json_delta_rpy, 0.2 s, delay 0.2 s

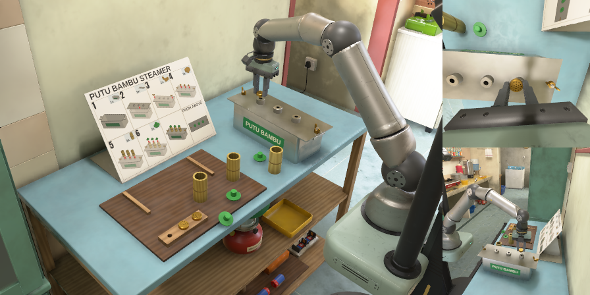R 628 -106 168, 0 0 -100, 100 9 0, 28. Camera -256 1012 896, 57 -59 -57, -71 -70 2

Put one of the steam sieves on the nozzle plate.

{"arm": {"position": {"x": 0.7, "y": -1.0, "z": 0.2}, "grip": 0.00}}
